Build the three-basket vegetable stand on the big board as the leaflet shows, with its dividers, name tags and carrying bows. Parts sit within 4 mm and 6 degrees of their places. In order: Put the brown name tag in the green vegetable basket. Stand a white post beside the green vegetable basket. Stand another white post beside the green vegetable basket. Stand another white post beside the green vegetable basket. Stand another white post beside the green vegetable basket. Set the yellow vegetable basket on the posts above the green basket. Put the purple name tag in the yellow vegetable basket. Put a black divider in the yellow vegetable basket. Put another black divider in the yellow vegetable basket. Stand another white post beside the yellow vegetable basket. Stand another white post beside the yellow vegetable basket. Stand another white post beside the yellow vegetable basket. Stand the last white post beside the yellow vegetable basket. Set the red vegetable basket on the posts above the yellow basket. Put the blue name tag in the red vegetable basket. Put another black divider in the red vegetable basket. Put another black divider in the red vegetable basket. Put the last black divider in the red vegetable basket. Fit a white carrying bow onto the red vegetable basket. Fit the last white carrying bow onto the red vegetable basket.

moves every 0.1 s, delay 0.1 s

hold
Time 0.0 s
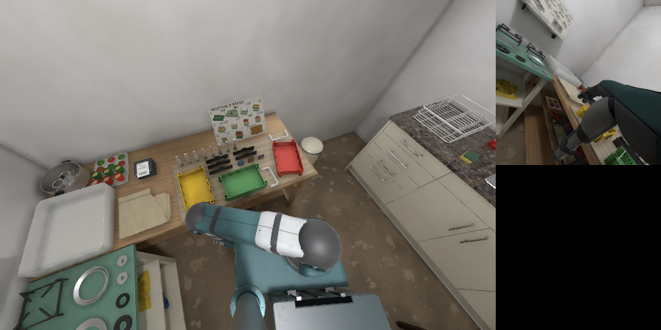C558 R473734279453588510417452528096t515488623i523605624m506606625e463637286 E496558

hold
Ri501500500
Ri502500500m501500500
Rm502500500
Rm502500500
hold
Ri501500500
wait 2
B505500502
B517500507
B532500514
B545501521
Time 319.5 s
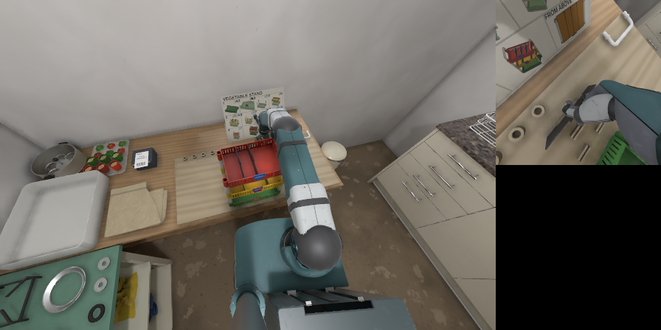C558 R515714422442580485577560520000t542554613i520541564m505541612e532603348 E496558

R500514500
R500509500
hold
hold
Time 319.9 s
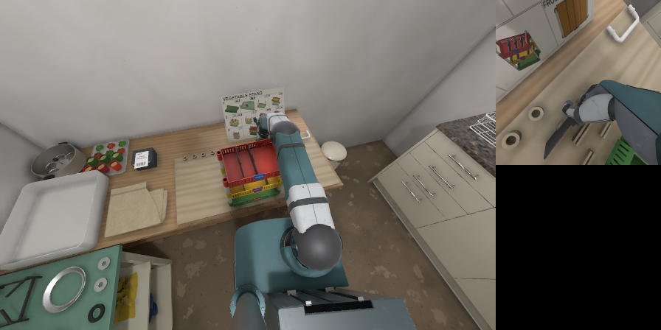C558 R515719422442580485577560520000t542554613i520541564m505541612e532608348 E496558

hold
Rt486500502
hold
Rt487501501
Rt489501500
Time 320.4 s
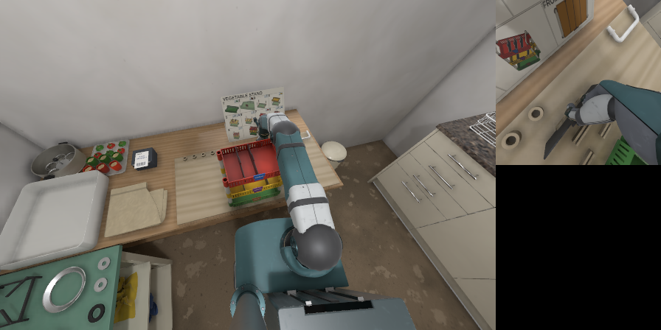C558 R515719422442580485577560520000t532554615i520541564m505541612e532608348 E496558

Rt490501500
Rt491501499
Rt492502499
Rt492502499
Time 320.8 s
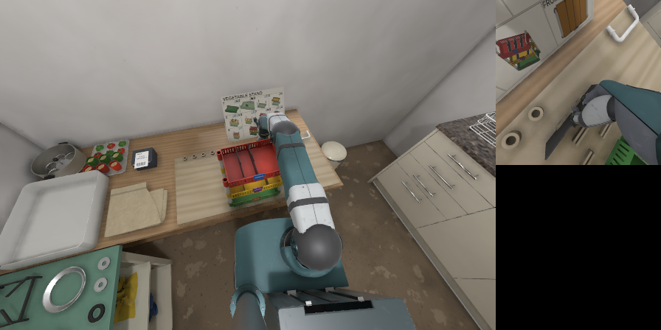C558 R515719422442580485577560520000t521555615i520541564m505541612e532608348 E496558

Rt492502499
Rt491502499
Rt491502498
Rt490502498
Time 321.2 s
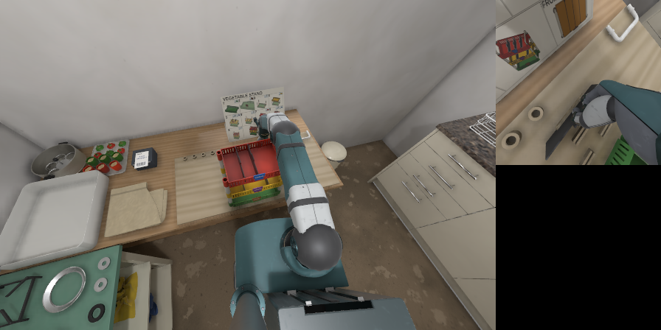C558 R515718422442580485577560519000t520555615i520541564m505542612e532608348 E496558

R500499500
R500492500
R500485500
R500479500500498500500
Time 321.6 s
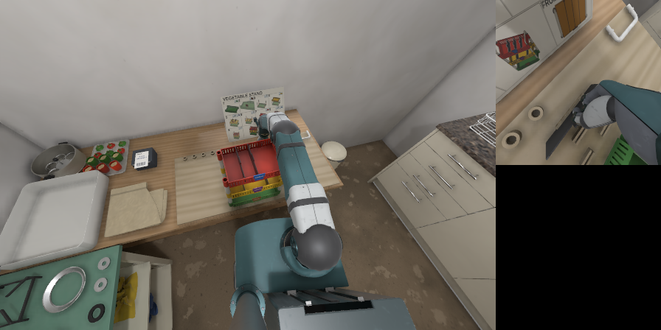C558 R515716422442580485578560519000t520555615i520541564m505542612e532605348 E496558

R500475500
R500467497498496500500
R500457495497492500500
R500450493496490500500
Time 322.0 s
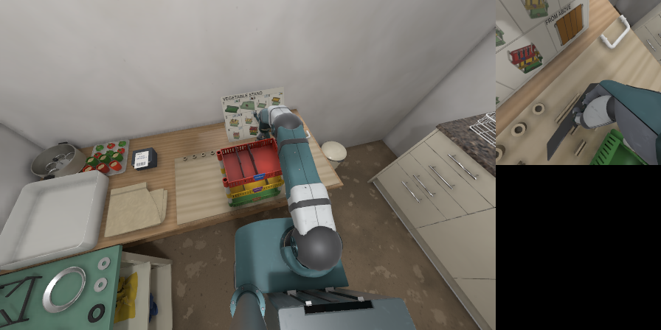C558 R515704421442580482577560522000t520555615i520541564m505542612e532594346 E496558

R500448491494488500500
R500448490493486500500
R500448490493486500500
R500448489493485501500
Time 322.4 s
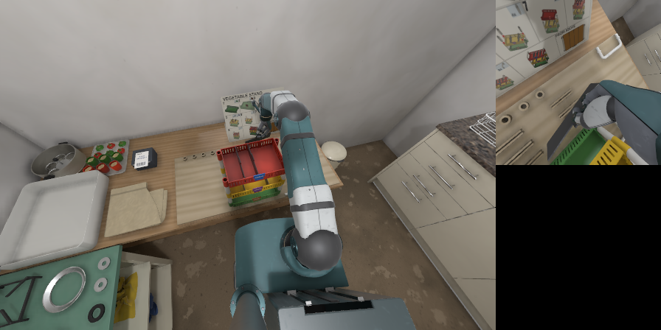C558 R515681416447578466572562531000t520555615i520541564m505542612e533581343 E496558

R501448487493484501500
R501449486493483502500
R501450484494483502500
R501454482494482503500
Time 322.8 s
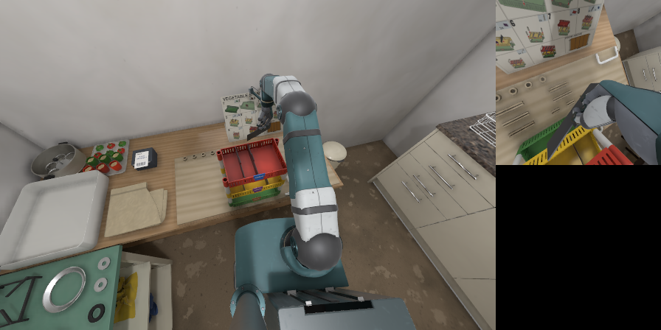C558 R515662411455573450563566540000t520555615i520541564m505542612e533574340 E496558

R501458479495482503500
R501466476497482504500
R502473473498481504500
R503479471499481504500
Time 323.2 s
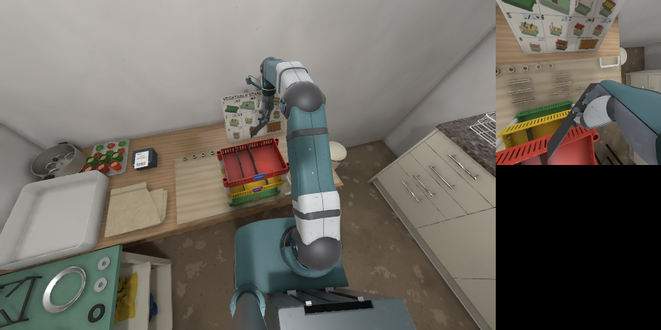C558 R516643400469568434546572552000t520555615i520541564m505542612e533560331 E496558

R503484470501482504500
R503489469502482504500
R502491468502482504500
R502493469503483503500
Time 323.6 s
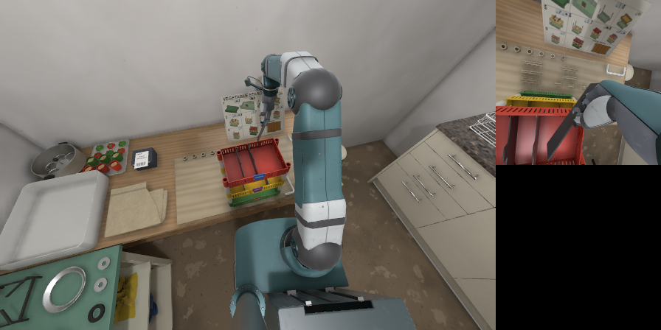C558 R518636386484568429526573564000t520555615i520541564m505542612e534548320 E496558

R503494469504483503500
R503496468504482503500
R503499468503482503500
R502503469503483502500
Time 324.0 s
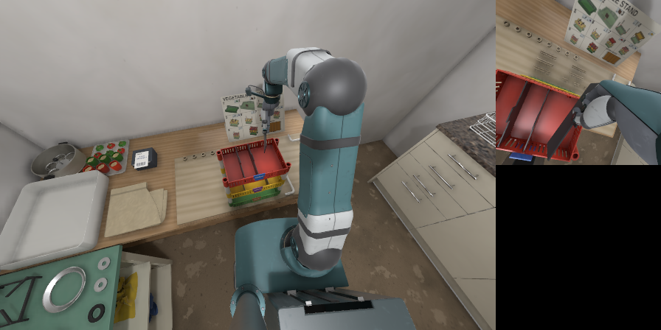C558 R519634374497571430507570571000t520555615i520541564m505542612e535540310 E496558

R502507471504484502500
R502512477503487502500
R502514484502491501500
R501510492501495500500
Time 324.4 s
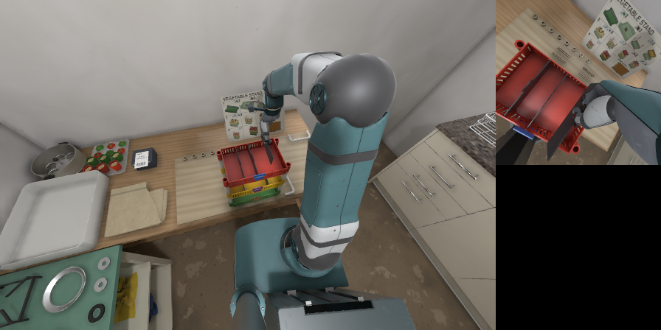C558 R521638362511575435488566574000t520555615i520541564m505542612e535535300 E496558

R500504498500498500500
hold
hold
hold
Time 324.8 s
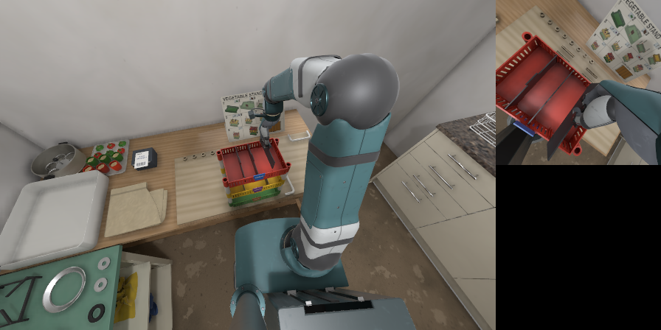C558 R521640360514576436484565574000t520555615i520541564m505542612e535535299 E496558

R501502500
R502504499499500500500
R501505499
R500505500
R500505500
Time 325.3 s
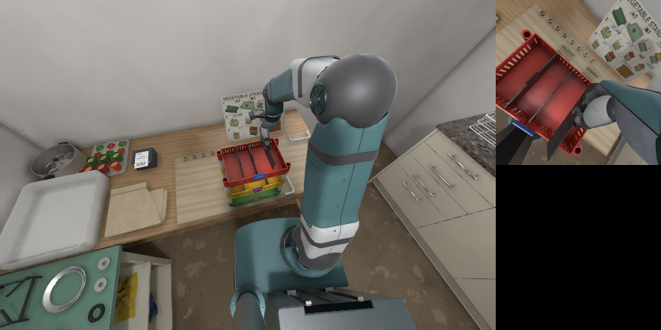C558 R521642360514575435484566573000t520555615i520541564m505542612e535535300 E496558

R500504500
R500503501
R500502502
R500501502
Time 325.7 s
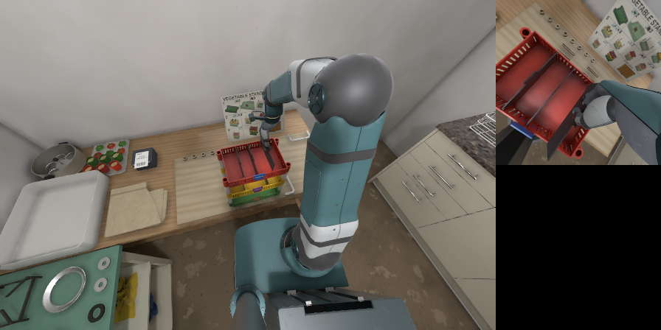C558 R521644360514575435484566573000t520555615i520541564m505542612e535536301 E496558

R500501501
hold
R500500500
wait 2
R500500500501500500500
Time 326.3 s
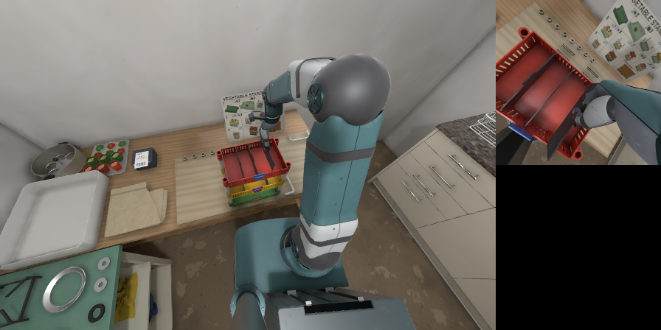C558 R521644360514575435484566573000t520555615i520541564m505542612e535536302 E496558

R500501500
R500502500502500500500
R500503500
R500504499502500500500
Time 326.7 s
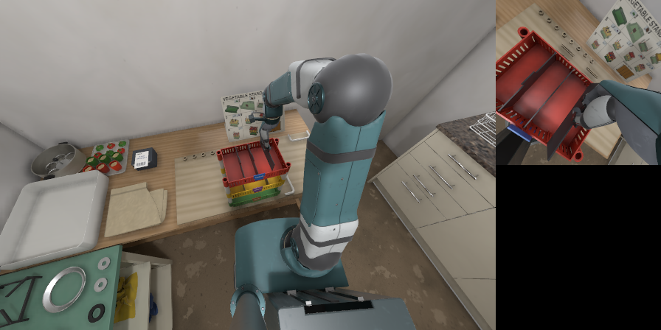C558 R521645360514576437484564575000t520555615i520541564m505542612e535536301 E496558

R500504499502500500500
R500505499502500500500
R500507499502500500500
R500509499502501500500
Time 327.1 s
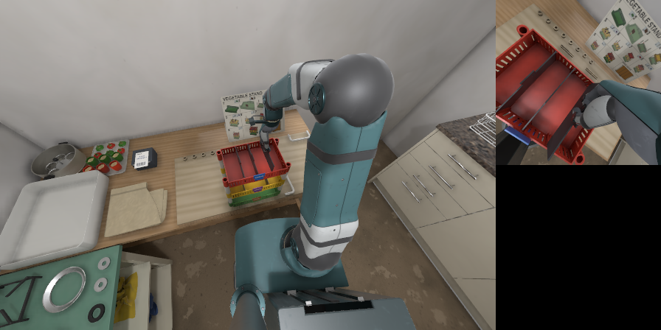C558 R521647360513578439483562577000t520555615i520541564m505542612e535535301 E496558

R500511498502501500500
R499513499501500500500
R499514499t495501499
R500513499t494501499
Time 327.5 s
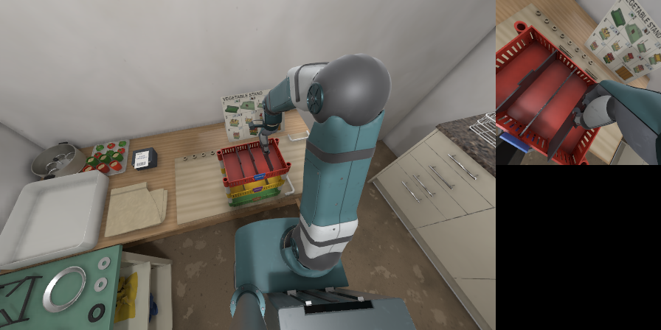C558 R521652360513579441484561578000t520555615i520541564m505541612e535536302 E496558

R500510499t492502499
Rt490502499
R500502500t489502498
hold
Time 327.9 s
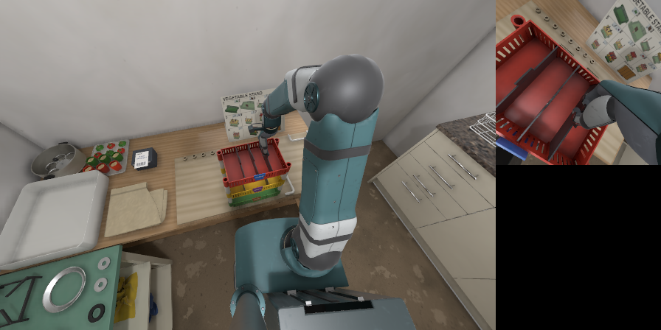C558 R520654360513579441484561578000t520555615i520541564m505542612e534537303 E496558

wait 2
Rt505499500
Rm500499499
Rm500498499
Rt504499500
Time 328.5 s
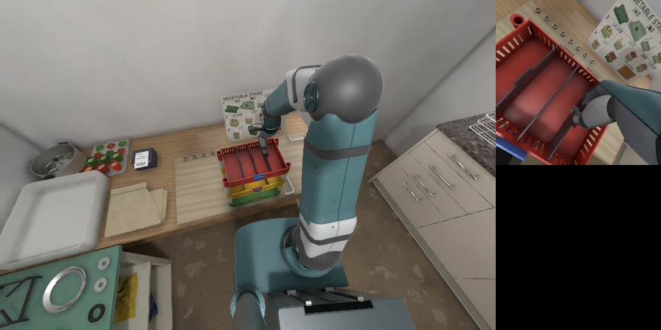C558 R520654359513579440484561578000t525554614i520541564m505541612e534537303 E496558

Rt506499500
Rt507499500m500501500
Rt506500500
Rt506500500m500501501
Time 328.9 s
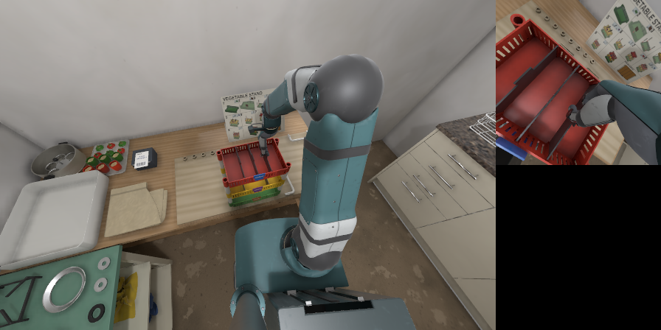C558 R520654360513579440483561578000t532553614i520541564m505541611e534537303 E496558

Rt505500500
Rt505500499
Rt504500499
Rt504500499
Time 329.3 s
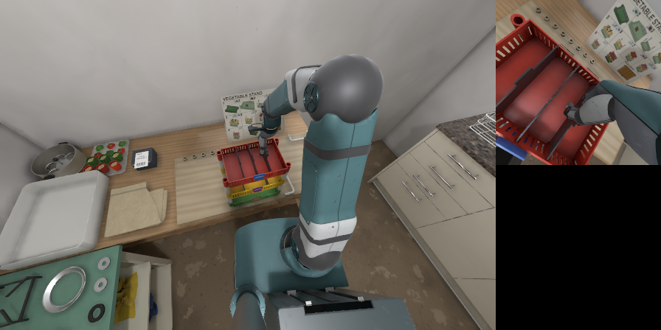C558 R520654360513579440483561578000t538553614i520541564m505541612e534537303 E496558

R500498500t503500499
R500489500
R501479499
R505472498500498500500
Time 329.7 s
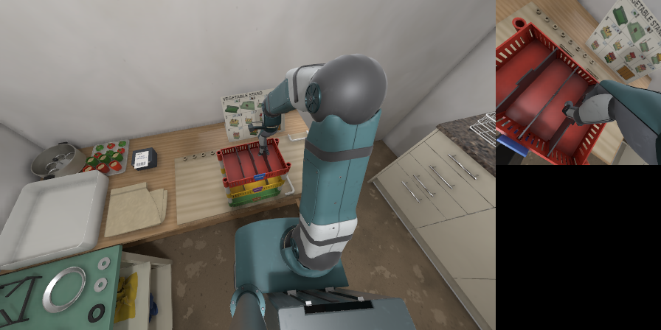C558 R520650359513579441483561578000t541553613i520541564m505541612e535535300 E496558

R512469496500495500500
R525473492500491500500
R539479488500486500500
R547487485499483500500
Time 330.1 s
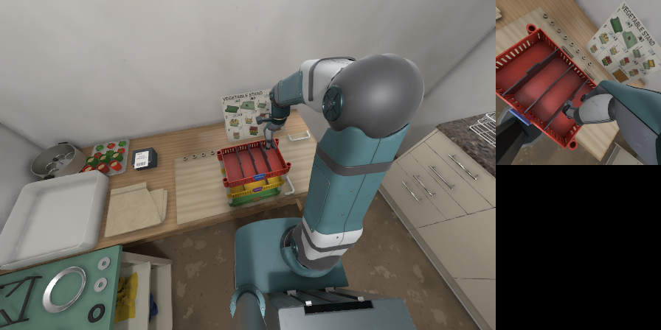C558 R529639357519580443475560576000t541553613i520541564m505541612e538532294 E496558

R549493485499482500500
R550497484500482500500
R550498484500482500500
R551499484500482500500
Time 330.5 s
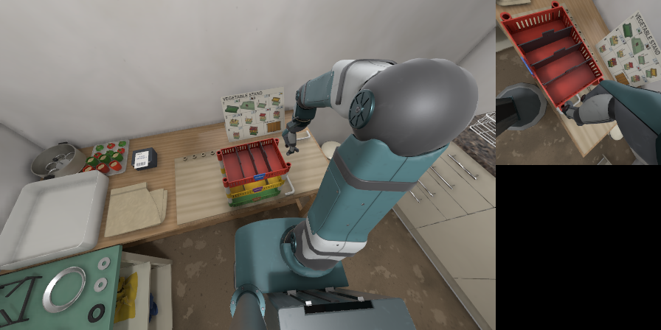C558 R550636350533580450457560567000t541553613i520541564m505541612e543530285 E496558

R551500484499483500500
R551500484500484500500
R551500483500484500500
R551500483500484500500
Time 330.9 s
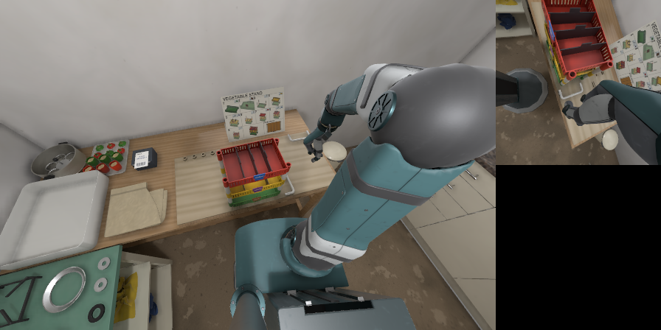C558 R576636342545580460440560552000t541553613i520541564m505541612e548529281 E496558

R551500484500484500500
R551500484500484500500
R552500484500484500500
R552500484500484500500
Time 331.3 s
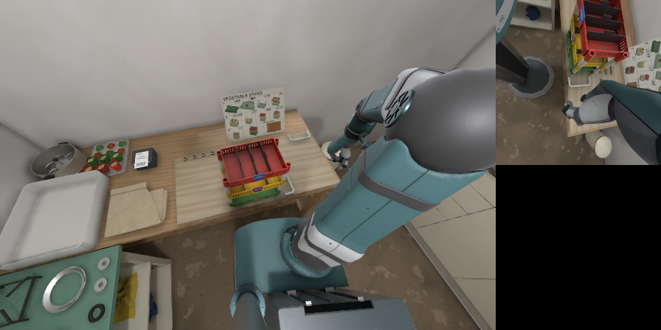C558 R598636336553580472429560537000t541553613i520541564m505541612e552529280 E496558

R552500484500483500500
R552500483500483500500
R552501483500483500500
R552501483500482500500
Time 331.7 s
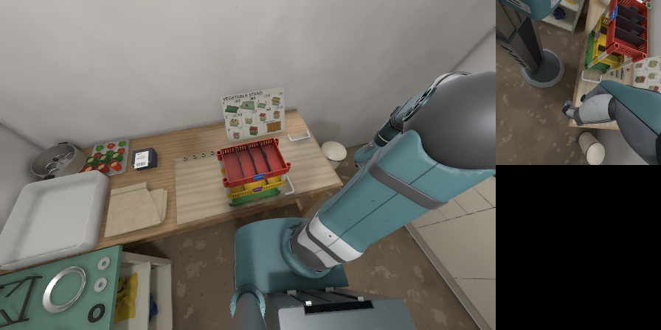C558 R618636330558580484423560520000t541553613i520541564m505541612e558530281 E496558

R552500484501482500500
R551500484501482499500
R548500484501482499500
R539500487500485500500
